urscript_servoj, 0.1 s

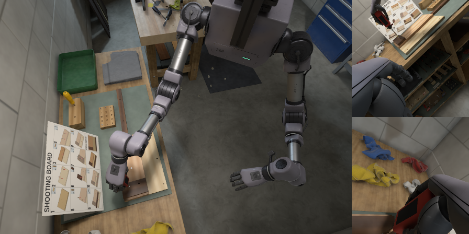R joints 49 -1 53 5 -65 -9, 733 -246 213, 1 0 -100, 99 15 1, 35, tips 8 24 123, 23 72 125, 5 76 126, -13 76 122, -32 68 110. L joints 15 27 85 -121 84 117, 490 249 162, 0 0 -100, -47 88 0, 88, tips 15 5 124, 25 -98 126, 5 -98 125, -15 -99 122, -38 -94 107. Torso joints 779. Base. Camera 817 17 1109, -46 -18 -87, -40 92 2
servoj([0.8522, -0.0173, 0.9257, 0.0806, -1.1346, -0.1523]) # right
rq_move(161) # right
set_thumb([0.008, 0.024, 0.123]) # right
set_index([0.023, 0.072, 0.125]) # right
set_middle([0.005, 0.076, 0.126]) # right
set_ring([-0.013, 0.076, 0.122]) # right
set_little([-0.032, 0.068, 0.110]) # right
servoj([0.2624, 0.4628, 1.4853, -2.1079, 1.4629, 2.0426]) # left
rq_move(21) # left
set_thumb([0.015, 0.005, 0.124]) # left
set_index([0.025, -0.098, 0.126]) # left
set_middle([0.005, -0.098, 0.125]) # left
set_ring([-0.015, -0.099, 0.122]) # left
set_little([-0.038, -0.094, 0.107]) # left
set_torso([0.779])
set_base([0.000, 0.000, 0.0000])

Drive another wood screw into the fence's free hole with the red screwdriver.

servoj([0.8596, -0.0195, 0.8999, 0.0640, -1.1343, -0.1364]) # right
rq_move(200) # right
set_thumb([0.018, 0.058, 0.111]) # right
set_index([0.021, 0.052, 0.119]) # right
set_middle([0.005, 0.062, 0.122]) # right
set_ring([-0.013, 0.069, 0.121]) # right
set_little([-0.032, 0.069, 0.110]) # right
servoj([0.2605, 0.4644, 1.4883, -2.1066, 1.4636, 2.0445]) # left
set_thumb([0.015, 0.004, 0.125]) # left
set_middle([0.005, -0.098, 0.126]) # left
set_little([-0.039, -0.096, 0.106]) # left
